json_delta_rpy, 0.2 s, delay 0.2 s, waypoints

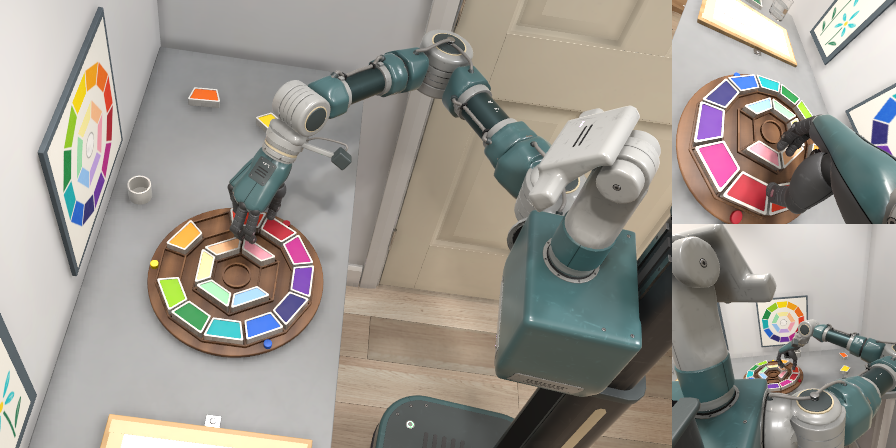R 519 -101 71, 1 0 -100, 44 90 0, 44, tips 15 18 124, 24 76 125, 6 76 125, -10 40 63, -22 40 55. Base. Camera 359 693 1181, 2 -60 -80, -98 -19 11

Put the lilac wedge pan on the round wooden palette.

{"arm": {"position": {"x": -17.5, "y": -117.7, "z": 0.1}, "rotation": {"roll": -1.0, "pitch": -1.4, "yaw": -5.2}, "grip": 0.46, "thumb": {"thumb_x": 0.1, "thumb_y": -0.8, "thumb_z": 0.0}, "index": {"index_x": -0.1, "index_y": -0.2, "index_z": 0.0}, "middle": {"middle_x": 0.0, "middle_y": -0.3, "middle_z": -0.1}, "ring": {"ring_x": 0.0, "ring_y": 0.0, "ring_z": 3.7}, "little": {"little_x": 0.0, "little_y": -0.1, "little_z": 1.7}}, "base": {"forward": 0.9, "left": 0.6, "turn_left": 0.0}}
